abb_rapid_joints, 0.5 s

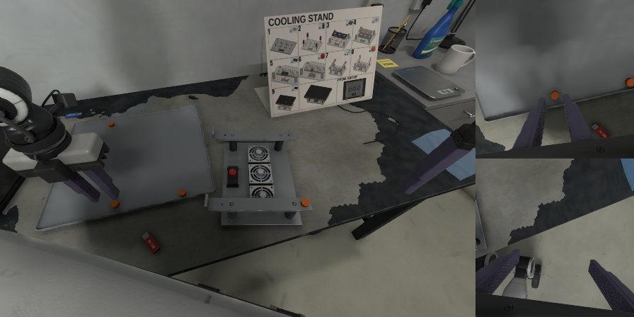R joints -26 132 28 116 -57 71 -140, 392 -295 168, 0 0 -100, 0 -100 0, 128. L joints 104 96 -106 137 -92 90 -115, 278 369 61, 0 0 -100, 41 -91 0, 32. Torso joints 206. Base. Head 15 52. Camera 143 19 468, 60 16 -78, 25 -97 0
T_ROB_R: MoveAbsJ [-26.2,131.9,28.0,115.5,-57.5,70.8,-140.3], vmax, fine, tool0;
T_ROB_R: g_MoveTo 128.0;
T_ROB_L: MoveAbsJ [104.1,95.9,-105.9,136.8,-92.3,89.6,-114.9], vmax, fine, tool0;
T_ROB_L: g_MoveTo 31.6;
Set_torso [205.9];
Set_base [0.0,0.0,0.0];
Set_head [14.5,51.6];

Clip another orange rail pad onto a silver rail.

T_ROB_L: MoveAbsJ [99.3,95.1,-109.5,136.0,-98.0,83.4,-113.9], vmax, fine, tool0;
Set_base [-0.2,0.0,0.0];
Set_head [14.4,51.6];
